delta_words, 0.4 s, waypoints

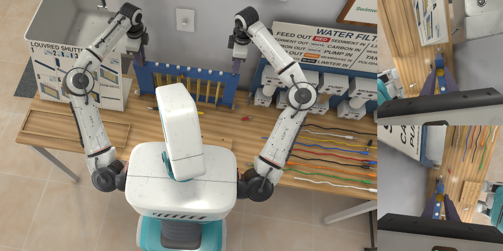R 190 1002 723, 1 100 0, -16 1 -99, 26. L -194 1048 787, 0 100 0, 16 0 99, 26. Base. Camera 2106, 0 91 42, 100 0 0

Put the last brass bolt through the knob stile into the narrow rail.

R down 8 tipaway 0 close 11 L down 1 tipaway 0 close 12 B500500500
